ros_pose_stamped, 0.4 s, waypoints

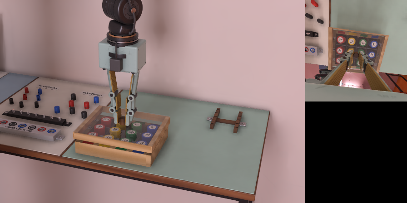R 441 415 102, 0 0 -100, 98 -18 0, 23. Base. Camera 677 -787 740, -11 89 -43, 99 13 2
pose: {position: {x: 0.4405, y: 0.4150, z: 0.1023}, orientation: {x: -0.769, y: -0.640, z: 0.001, w: 0.001}}
gripper: {position: 0.0229}
base: {forward: 0.0000, left: 0.0000, turn_left: 0.000}

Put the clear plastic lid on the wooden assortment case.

pose: {position: {x: 0.4394, y: 0.4141, z: 0.0863}, orientation: {x: -0.769, y: -0.640, z: 0.001, w: 0.001}}
gripper: {position: 0.0127}
